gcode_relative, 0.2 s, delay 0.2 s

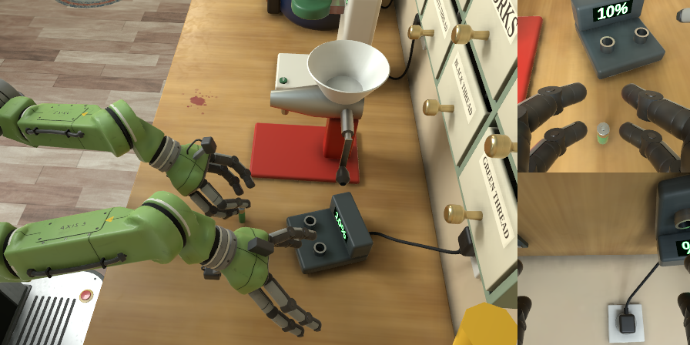R 827 -110 118, 79 4 -62, -5 100 1, 126, tips 18 -74 147, 18 74 147, -18 74 147, -18 -74 147. L 707 62 87, 78 -5 -62, -7 -100 0, 27, tips 18 21 147, 18 -22 146, -18 -22 146, -18 22 146. Camera 784 -408 778, -5 61 -79, 100 8 -1

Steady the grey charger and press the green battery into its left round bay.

T2 G91 G1 X1.5 Y-0.2 Z-9.1 A0.0 B0.0 C0.0 S27.7
